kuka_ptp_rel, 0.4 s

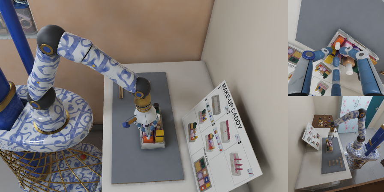R joints 6 17 5 109 -4 46 -105, 514 -17 124, 14 -3 -99, -29 96 -7, 21, tips 0 -19 147, 16 9 146, -16 10 147. Torso joints 461. Base. Camera 592 -624 1049, -11 65 -76, 98 18 2

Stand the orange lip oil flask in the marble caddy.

PTP_REL {A1 -0.15, A2 -15.85, A3 1.32, A4 6.68, A5 1.62, A6 -3.20, A7 0.92}
GRIP(21.2)
SET_index({index_x 0.7, index_y 1.0, index_z -0.1})
